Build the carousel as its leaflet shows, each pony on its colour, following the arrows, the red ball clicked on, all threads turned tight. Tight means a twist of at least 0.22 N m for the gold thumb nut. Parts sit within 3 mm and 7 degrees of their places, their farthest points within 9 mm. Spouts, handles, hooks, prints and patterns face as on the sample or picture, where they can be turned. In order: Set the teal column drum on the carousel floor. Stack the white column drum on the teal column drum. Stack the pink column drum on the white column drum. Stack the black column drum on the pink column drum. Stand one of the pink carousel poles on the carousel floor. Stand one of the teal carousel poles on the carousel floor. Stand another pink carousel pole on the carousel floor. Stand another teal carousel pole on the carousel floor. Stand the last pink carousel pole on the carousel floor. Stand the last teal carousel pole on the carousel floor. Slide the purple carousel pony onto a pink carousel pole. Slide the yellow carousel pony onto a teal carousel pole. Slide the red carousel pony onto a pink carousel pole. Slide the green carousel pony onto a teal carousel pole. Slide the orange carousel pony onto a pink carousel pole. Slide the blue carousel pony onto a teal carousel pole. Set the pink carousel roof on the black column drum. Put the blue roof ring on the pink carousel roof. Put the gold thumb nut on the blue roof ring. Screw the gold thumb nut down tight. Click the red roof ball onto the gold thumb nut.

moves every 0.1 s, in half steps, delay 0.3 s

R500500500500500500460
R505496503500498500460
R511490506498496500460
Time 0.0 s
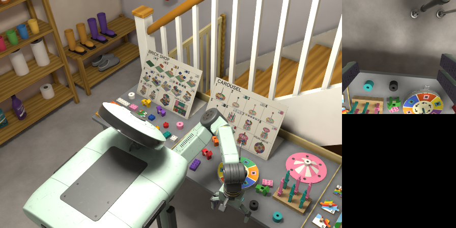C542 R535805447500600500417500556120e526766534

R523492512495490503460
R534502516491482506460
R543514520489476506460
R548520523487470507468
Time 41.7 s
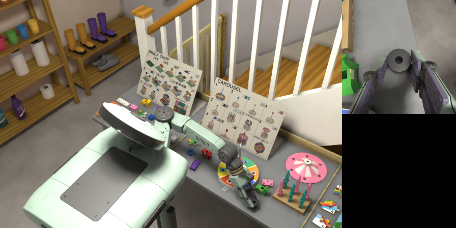C542 R567844489542577452425500434038e469793574

R489404547
R486406554
R487410558
R486414560
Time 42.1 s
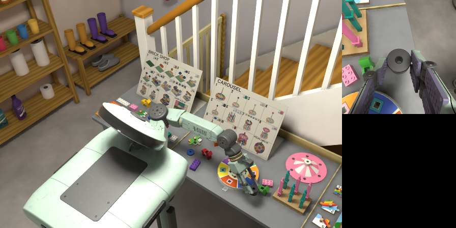C542 R565824497542577452425500434038e463789573

R484412564
R485414566
R485418566
R485422566
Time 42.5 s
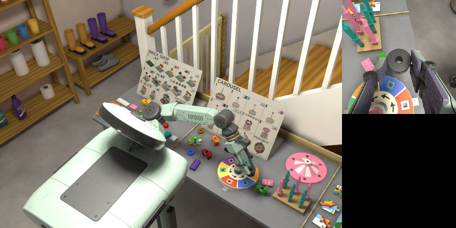C542 R561803511542577452425500434038e457786572

R484434564
R487450556
R491476538
R497496523
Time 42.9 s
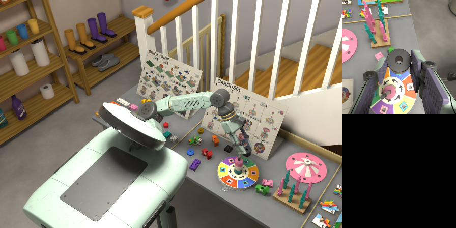C542 R558789523542577452425500434038e454783571

R500506510
R499504504
hold
hold
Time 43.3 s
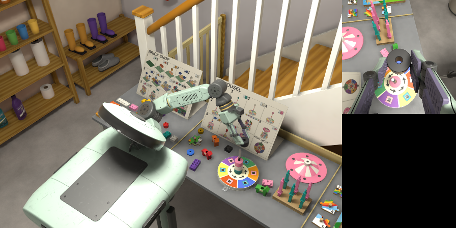C542 R557786529542577452425500434038e453783571

R497502513
R493504528
R491512535
R492522530
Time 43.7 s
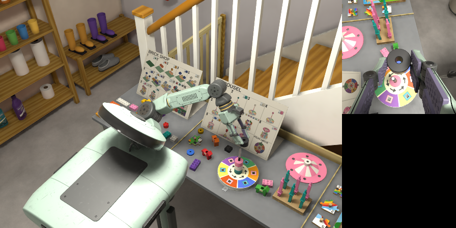C542 R557787529542577452425500434038e453783571

R493528518502500502500
R497530507
R500536500
R500544500
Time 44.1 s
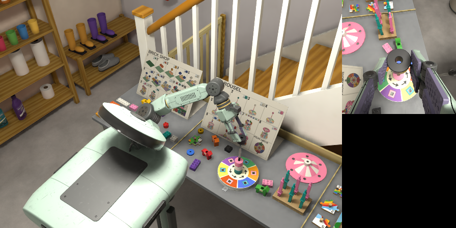C542 R555790535542577452425500434038e451787572

R500558500
R500572500
R500580500e480538502
R500578500
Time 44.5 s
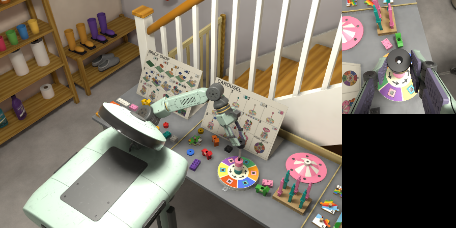C542 R555800535542577452425500434038e449792573

R498572500
R498562500
R500542500500500500500
R500526500
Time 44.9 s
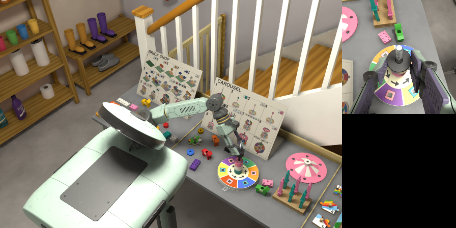C542 R555816535542577452425500434038e445800573

hold
hold
hold
R500500500500500500513
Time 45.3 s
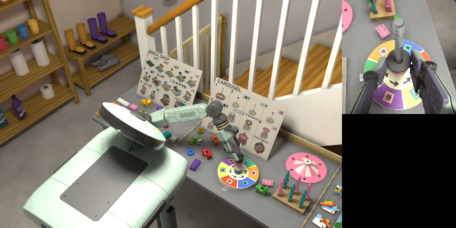C542 R555822536542577452425500434038e444804573

hold
hold
hold
hold
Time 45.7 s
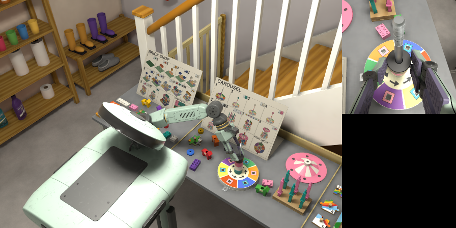C542 R555822536542577452425500434045e444804573

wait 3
R493488507
R487474515
R477452527
R470434535502500502478
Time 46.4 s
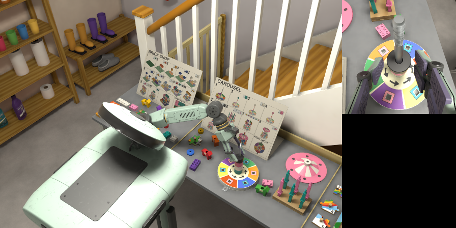C542 R555822536542577452425500434052e444804573

R473414530507498507500
R485402517513496512500
R504410497515496513500
R521432482513496514500
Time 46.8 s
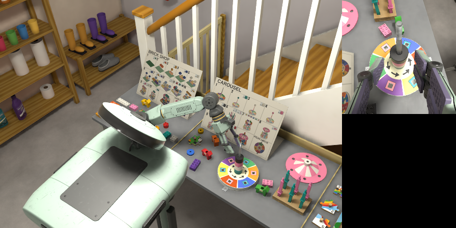C542 R549809542541579454425501434044e442797572

R547454460515496515500
R568472441515496515500
R581490426518494517500e615440483
R585502426520494518500e631466482
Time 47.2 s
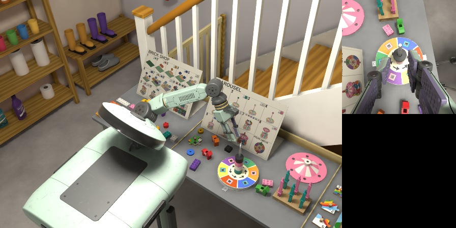C542 R553793539534587464427500432030e451778570

R586512423520494516500e642480475
R586516423518494517500e642490467
R586522423518494519500e639484451
R585526426518494519500e624476436
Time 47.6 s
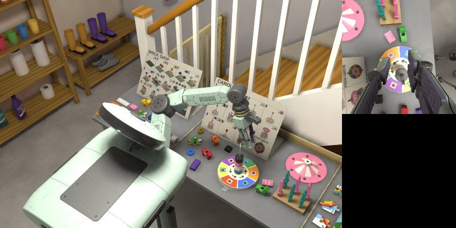C542 R570793524523595477430500429030e477769565

R583534426518494517500
R579542429518494517500
R567554439515494515500
R554562452513494514500
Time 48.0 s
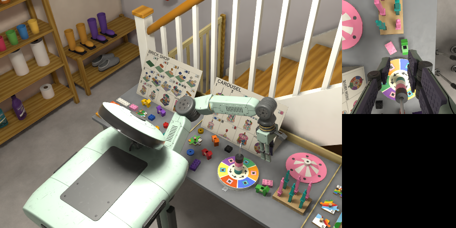C542 R590799506508599492433499426030e505765552

R531556473508496509500
R514542489
R504522497
R500508502
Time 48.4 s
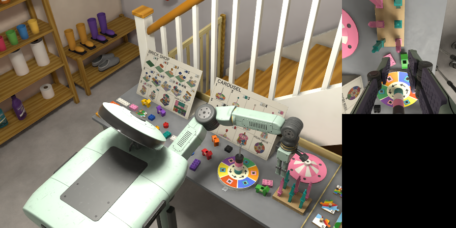C542 R600809497499600500436500423030e522766540

hold
hold
R500510500
R500522500
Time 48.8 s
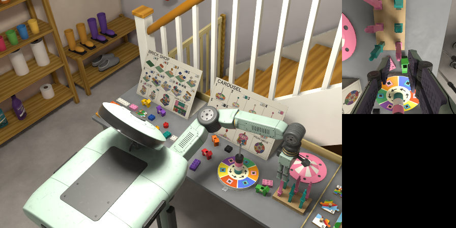C542 R600812497500600500436500423030e522767540

R500542502
R500554502502502500500
R498560500
R500554500500500500492
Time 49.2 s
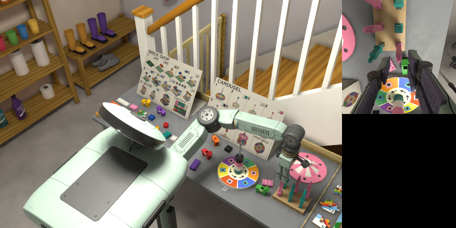C542 R600817497500600500436500423030e522769541

R500542500
R500526500
hold
hold
